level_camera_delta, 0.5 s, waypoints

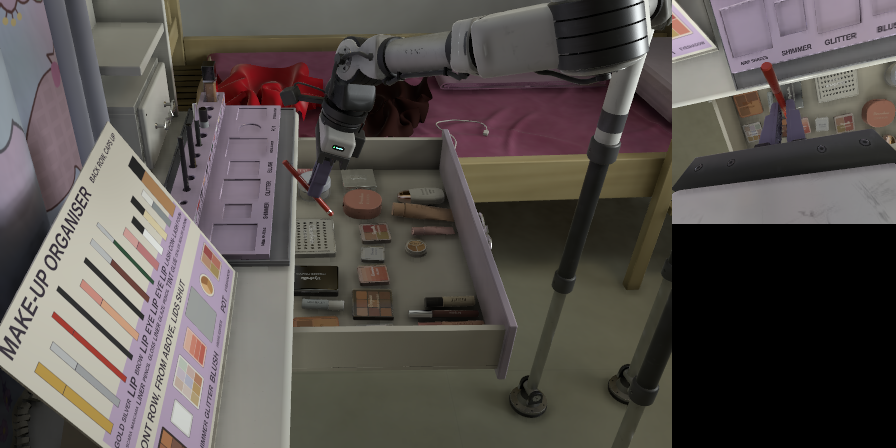R -24 592 934, -31 95 -2, -5 1 100, 8. Base. Camera 804, 1 58 81, 100 -2 0

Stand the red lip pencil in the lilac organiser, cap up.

R313460508497501573498
